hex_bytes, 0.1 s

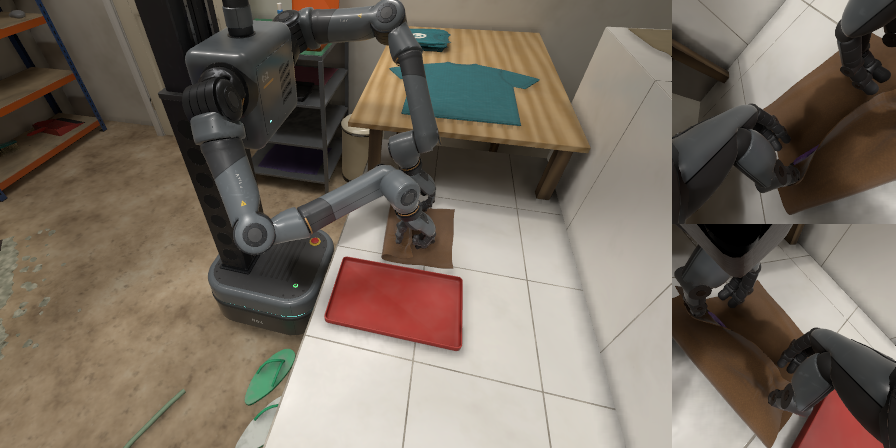R 189 733 694, -26 96 7, 97 25 7, 38, tips 17 18 123, 26 72 125, 6 74 124, -13 41 65. L 225 732 848, -22 96 16, -97 -24 7, 37, tips 17 -18 123, 26 -73 125, 6 -71 125, -13 -41 65. Base. Camera 770, -2 69 72, 100 2 0

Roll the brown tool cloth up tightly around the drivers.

8048157FC8008008008BD8008008008008008008008008008008008008037E67F98008008008D0800800800800800800800800800800800800800800800
